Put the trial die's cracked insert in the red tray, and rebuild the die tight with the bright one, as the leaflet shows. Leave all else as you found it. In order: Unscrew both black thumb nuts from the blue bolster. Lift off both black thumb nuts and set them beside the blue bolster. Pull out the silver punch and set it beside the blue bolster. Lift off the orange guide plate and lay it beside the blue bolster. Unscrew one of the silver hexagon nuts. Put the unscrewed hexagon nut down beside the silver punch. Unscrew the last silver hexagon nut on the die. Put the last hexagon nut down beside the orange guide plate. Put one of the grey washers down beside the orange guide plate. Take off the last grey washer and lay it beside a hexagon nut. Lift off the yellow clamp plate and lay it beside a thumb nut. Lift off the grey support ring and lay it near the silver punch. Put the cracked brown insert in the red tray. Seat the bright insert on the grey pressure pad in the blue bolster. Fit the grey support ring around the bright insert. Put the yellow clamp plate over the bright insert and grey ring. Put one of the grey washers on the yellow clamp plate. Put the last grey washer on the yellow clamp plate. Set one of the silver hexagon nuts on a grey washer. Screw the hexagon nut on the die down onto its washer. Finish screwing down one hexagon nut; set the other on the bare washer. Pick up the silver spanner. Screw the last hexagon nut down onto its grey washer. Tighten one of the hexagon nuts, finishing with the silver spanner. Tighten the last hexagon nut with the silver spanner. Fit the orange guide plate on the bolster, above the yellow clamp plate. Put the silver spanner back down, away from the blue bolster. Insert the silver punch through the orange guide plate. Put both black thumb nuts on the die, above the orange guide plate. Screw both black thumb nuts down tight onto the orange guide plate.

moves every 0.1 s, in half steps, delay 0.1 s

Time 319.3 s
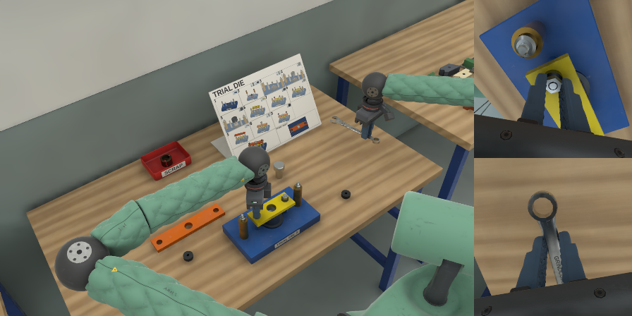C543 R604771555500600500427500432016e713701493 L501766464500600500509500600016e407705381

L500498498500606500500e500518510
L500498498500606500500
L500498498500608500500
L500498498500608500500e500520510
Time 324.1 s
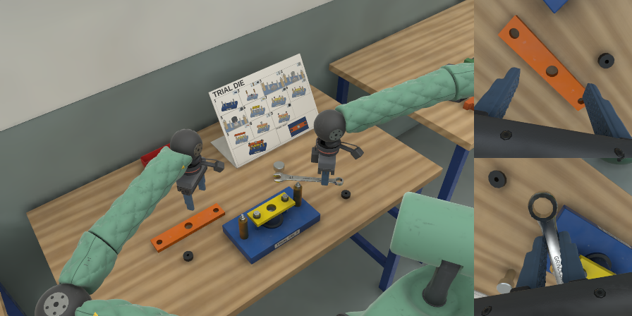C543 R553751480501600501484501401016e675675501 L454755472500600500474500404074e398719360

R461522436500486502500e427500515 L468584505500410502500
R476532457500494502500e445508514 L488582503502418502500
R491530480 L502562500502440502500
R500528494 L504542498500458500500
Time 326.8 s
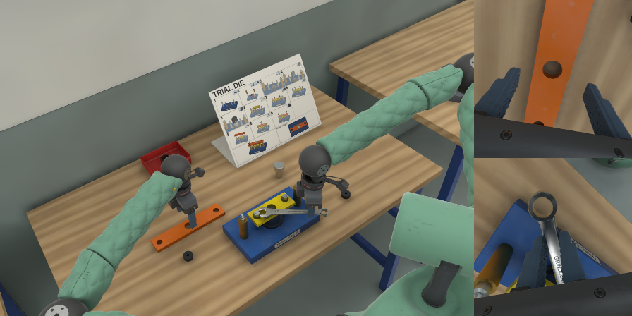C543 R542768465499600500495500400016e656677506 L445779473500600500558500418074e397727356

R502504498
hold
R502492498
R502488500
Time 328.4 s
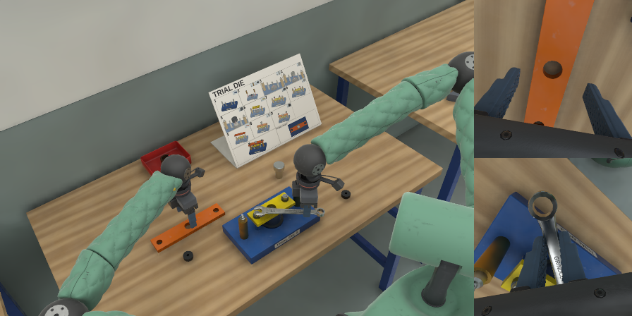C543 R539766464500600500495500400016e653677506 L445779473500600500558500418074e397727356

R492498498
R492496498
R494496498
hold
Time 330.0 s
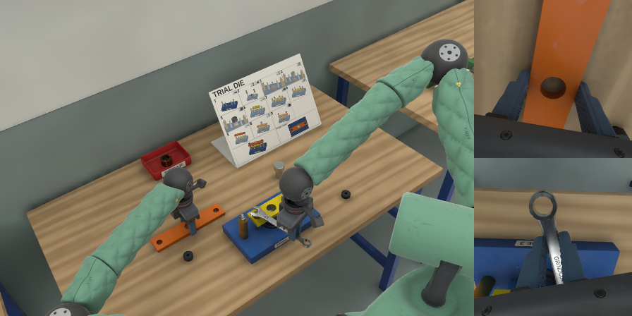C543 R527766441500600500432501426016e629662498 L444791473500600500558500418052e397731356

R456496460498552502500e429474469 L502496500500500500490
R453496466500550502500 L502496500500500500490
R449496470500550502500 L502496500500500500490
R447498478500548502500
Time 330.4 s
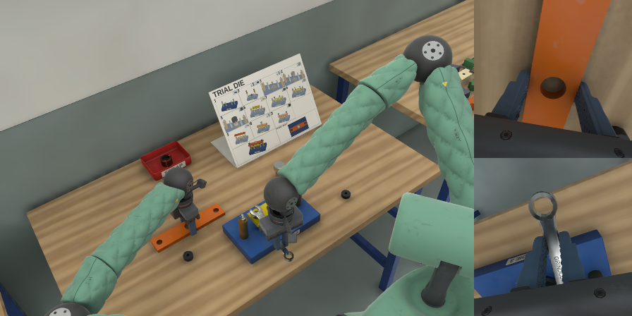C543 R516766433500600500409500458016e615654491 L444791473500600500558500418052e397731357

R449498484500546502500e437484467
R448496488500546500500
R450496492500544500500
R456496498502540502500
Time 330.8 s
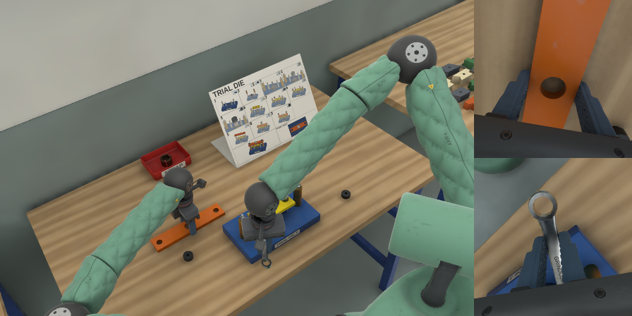C543 R504766430500600499400500493016e602649483 L444791473500600500558500418052e397731357

R460496500502536502500
R466496503500530502500
R472496505500524500500
R484496503500514500500
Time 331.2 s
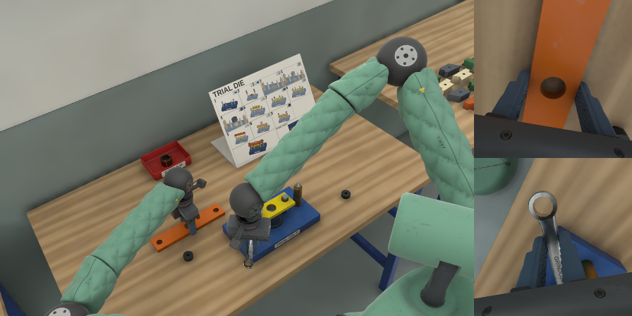C543 R495766430500600499402500519016e595647478 L444791473500600500558500418052e397731357

hold
hold
R504496498502500500500
hold
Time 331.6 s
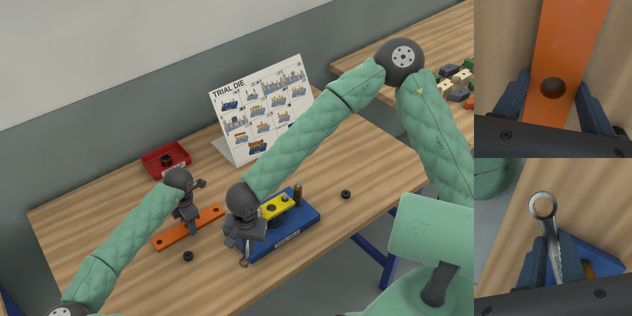C543 R494766431500600499403500523016e593647477 L444791473500600500558500418052e397731357

L504494498
R508500498500494500500 L504482498
R516502495500490500500e498510508 L504466498
R515498489 L502440500
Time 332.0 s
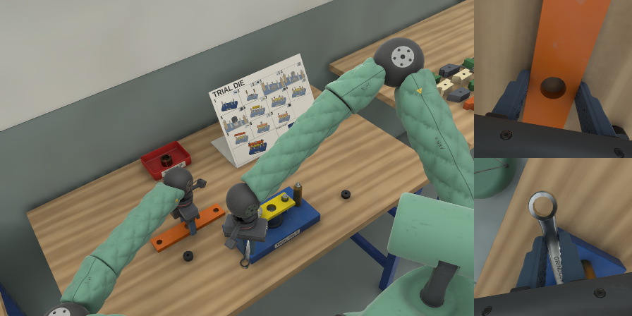C543 R494767431500600500402500520016e593647477 L444791473500600499558499418052e397731357

R509496480500498500500 L504422500
R505496472 L504410498e502470504
R505496470 L502420500e502474504
R505496478 L502438500e502484506
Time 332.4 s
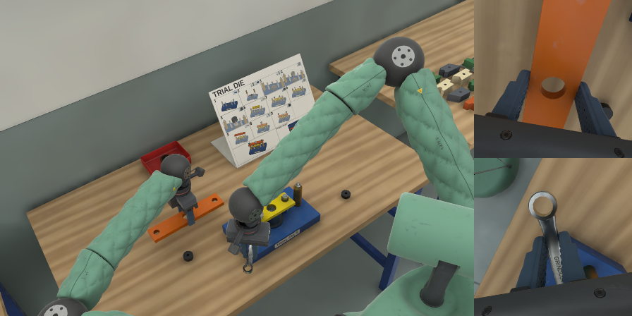C543 R496767426500600500402500518016e593646475 L445776473500600500558500418052e397726357

L502458500e502492508
L502472500e502496508
Le502500508
hold
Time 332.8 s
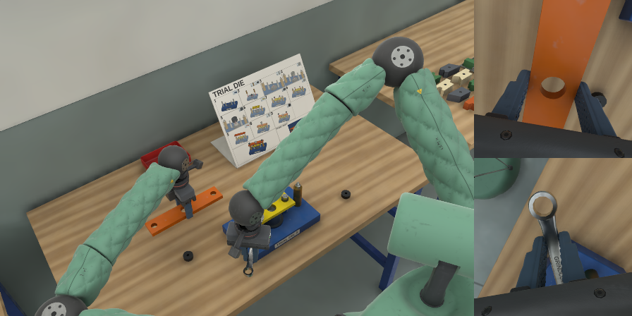C543 R496767424500600500402500518016e592645474 L444770473500600500558500418052e397723357

hold
hold
hold
R534498497500478500500
R570498499500452500500
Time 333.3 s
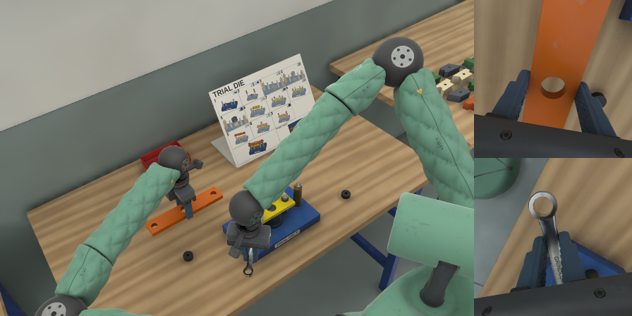C543 R497767424500600500401501516016e592645474 L444770473500600500558500418052e397723357

R594496510500436502500e570530557
R605496523500426500500e587538566
R610496541502418498500e603552575
R606496559502414498500e617564575
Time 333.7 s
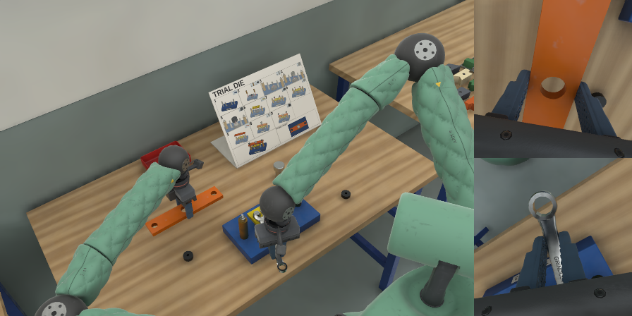C543 R518767428499600500407499464016e608650485 L445770473500600500558500418052e397723357

R593498574500414498500e623572571
R580498588500416498500e623576561
R564496597500418498500e614576551
R546496598502422500500e594572538
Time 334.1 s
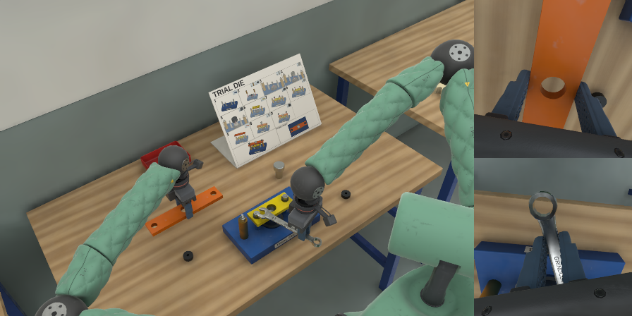C543 R537767445500600499448499415016e637664500 L444770473500600500558500418052e397723357

R528496591502430500500e571562529 L502488498
R515498579502442500500e547550520
R506498546502468500500
R503496514502490500500
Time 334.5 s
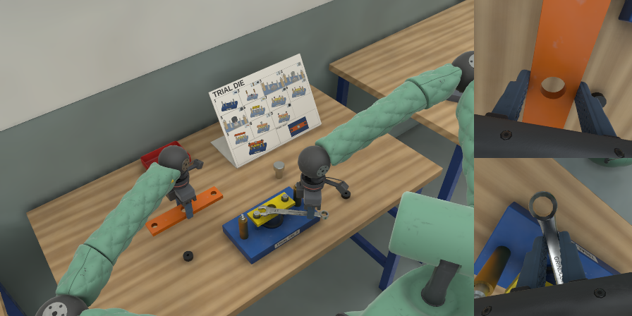C543 R542767464500600499493499400016e655676505 L445770473500600500558500418052e397723356

hold
hold
R502496500
hold
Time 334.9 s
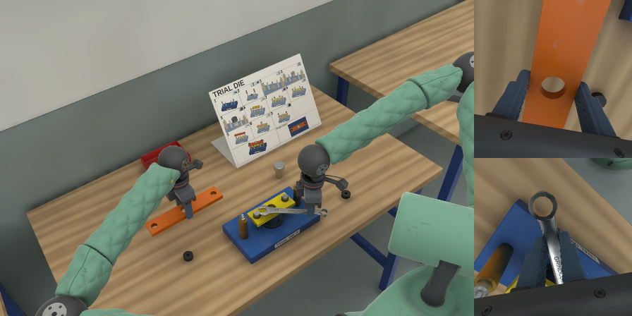C543 R542767465500600500495500400016e656676506 L444770473500600500558500418052e397723356

R504496500
R504500498500498502500
R502504498
R502506498
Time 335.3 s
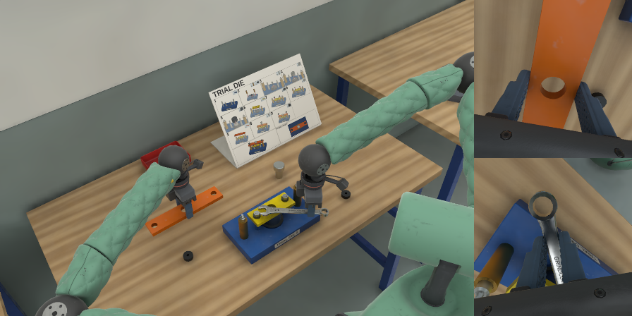C543 R542767465500600500496500400016e657677506 L445770473500600500558500418052e397723357

R502508498
hold
hold
R502492498
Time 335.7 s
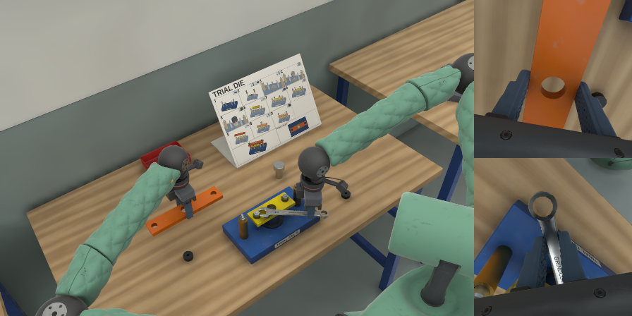C543 R542769465500600500496500400016e656678506 L444770473500600500558500418052e397723357

R502488498
R504484498
R504484500
R502490500
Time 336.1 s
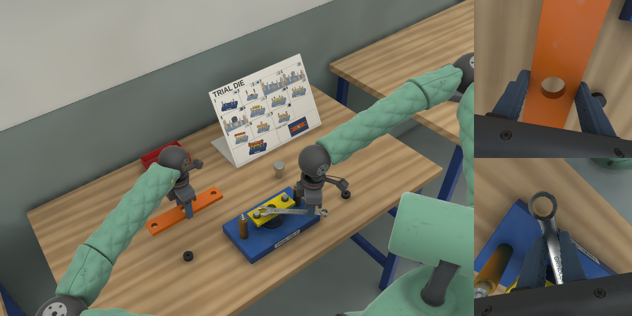C543 R542767465500600500496500400016e656677506 L445770473500600500558500418052e397723357

R498496498
R496498496
R492496496
R492496498
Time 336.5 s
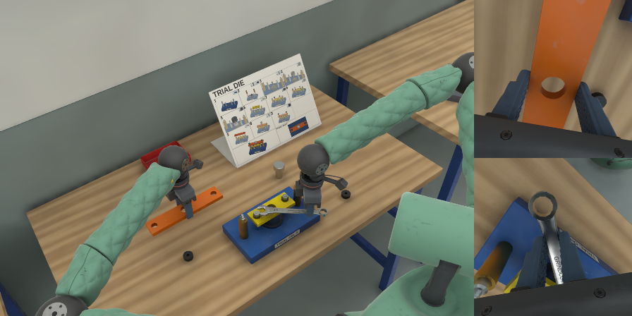C543 R541767465500600500496500400016e656677506 L444770473500600500558500418052e397723357

R492496496
R492496496
R492496496
R492498496
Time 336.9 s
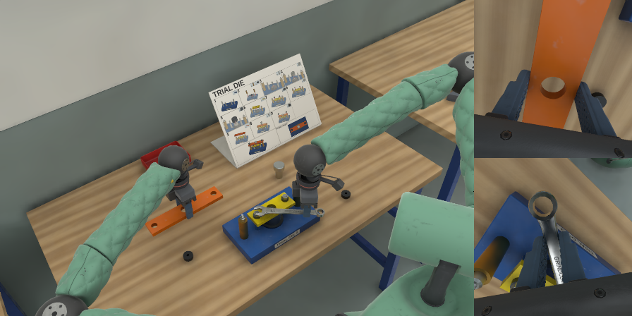C543 R539766464500600500496500400016e653677506 L445770473500600500558500418052e397723357

R490498498
R490496498e478500501
hold
R500496496
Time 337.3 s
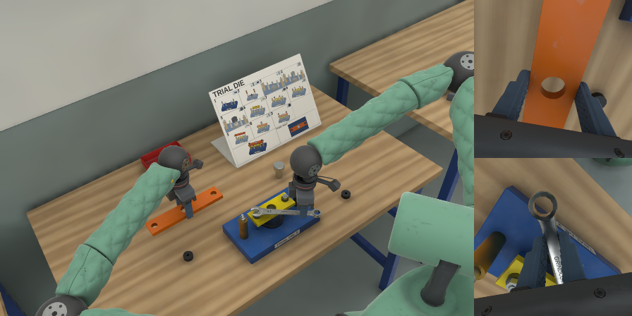C543 R536767464500600500496500400016e650676506 L445770473500600500558500418052e397723357

hold
hold
R502496498500502500500
R501496486500512500500
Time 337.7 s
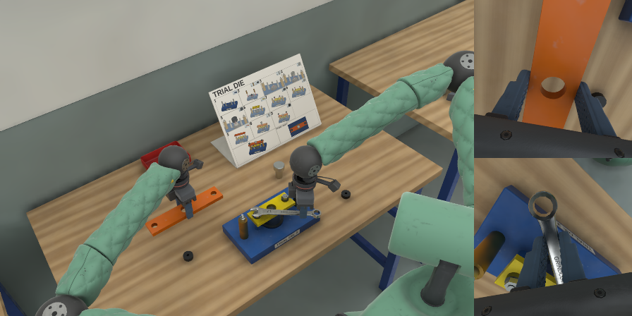C543 R536767463500600500496500400016e650676506 L445770473500600500558500418052e397723357

R499496472500522500500
R498496462500528502500
R494496458500534502500
R490496454500538500500e456480492
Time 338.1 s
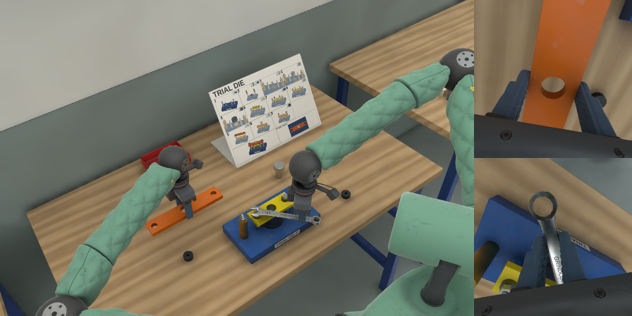C543 R535767457500600500478500402016e646673505 L444770473500600500558500418052e397723356

R486496451498540500500e450476488
R480496451500544502500e447476486
R476496451500546502500e441476481
R470496451500548502500
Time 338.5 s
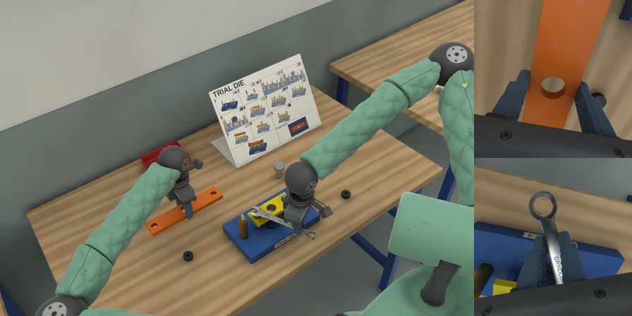C543 R531766447500600500448500415016e637666501 L444770473500600500558500418052e397723357

R464496452500550502500
R458496454500552502500
R454498460500550502500e427476473
R451498466500550502500e425476467
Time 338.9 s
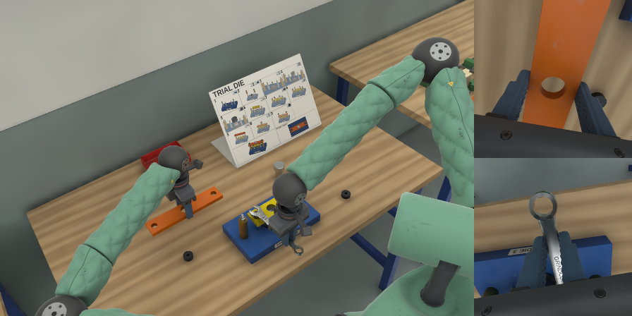C543 R522767437500600500419500441016e623659495 L444770473500600500558500418052e397723357

R449496472500550502500e431480469
R449496476500550500500e433486471
R449494482500546500500e437490471
R450496488500544502500e443492473
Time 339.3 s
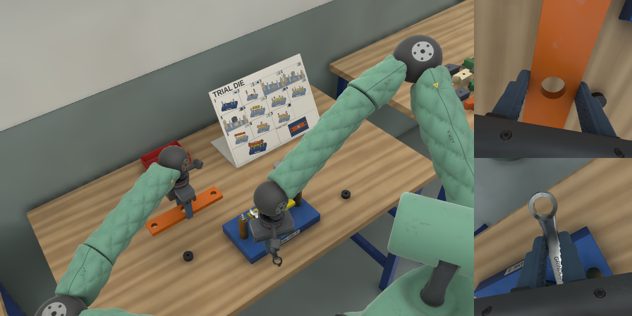C543 R510767431501600500403501476016e608652487 L444770473500600500558500418052e397723357

R452496492500542502500e447494476
R456496498500540502500
R460496502502534502500
R466496503502530502500
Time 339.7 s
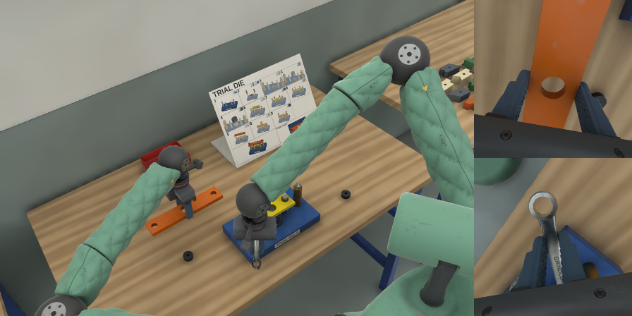C543 R499767430500600500400500507016e598648480 L444770473500600500558500418052e397723357

R474496503500526500500
R486496501500514500500
R498496500
hold
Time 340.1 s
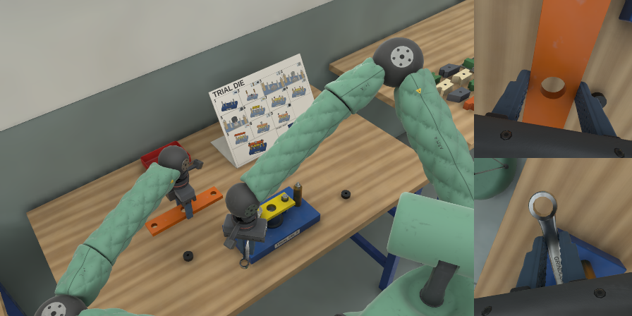C543 R494767431500600500402500522016e593647477 L444770473500600500558500418052e397723357

hold
R502496498502502500500
R504496498502500500500
R510498496500494500500
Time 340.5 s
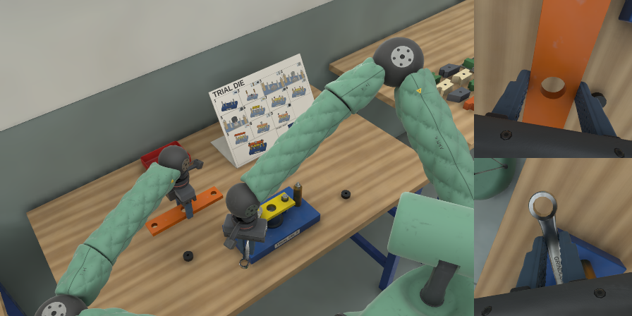C543 R494766431500600500403500523016e593647476 L445770473500600500558500418052e397723357

R514500495500490500500
R512500491
R509498482500498500500
R505496474e482504493
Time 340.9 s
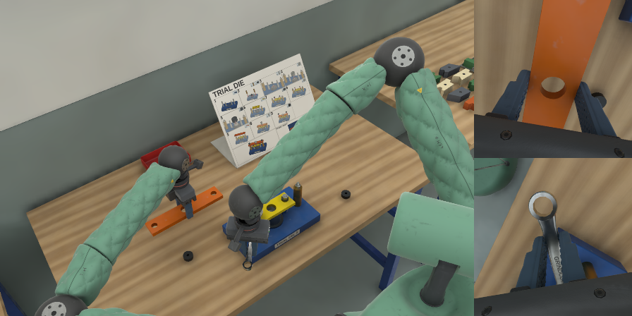C543 R496767429500600500402500518016e593647477 L445770473500600500558500418052e397723357

R503496468e478502489
R505496478e482506495
R504496492
hold
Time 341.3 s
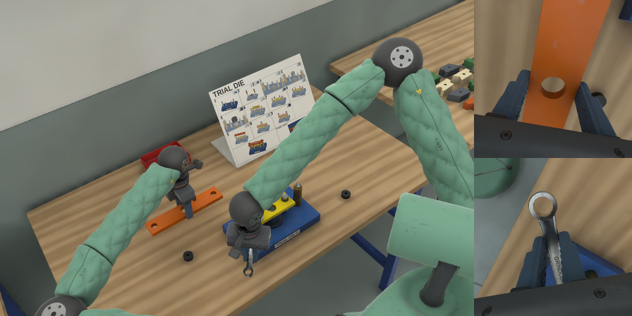C543 R496767424500600500402500518016e592646474 L444770473500600500558500418052e397723357

hold
R534496497500476500500
R570496499502452500500
R594496510500438500500e568530555
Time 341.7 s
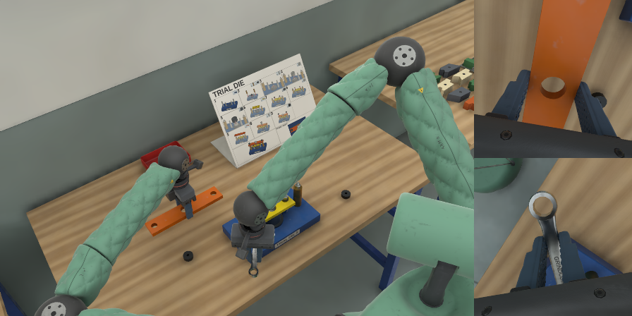C543 R501767424500600500400500505016e594646476 L444770473500600500558500418052e397723357

R607496521500426500500e587540568
R610498541500418498500e605554577
R606498559500414498500e617564575
R595498574500412498500e625572572
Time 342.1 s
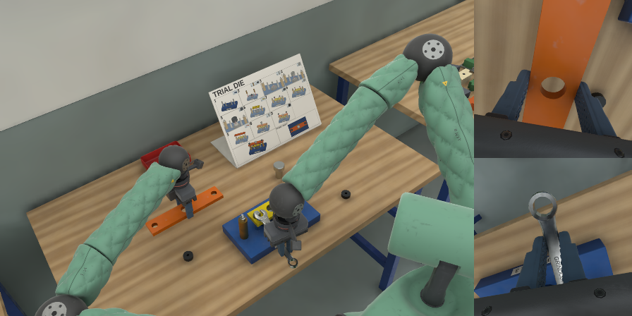C543 R523767431499600500414499449016e615653489 L445770473500600500558500418052e397723357

R580496588502414498500e623574561
R564496597502416498500e614576551
R548496600502422498500e596572538
R528496593502432500500e573562527
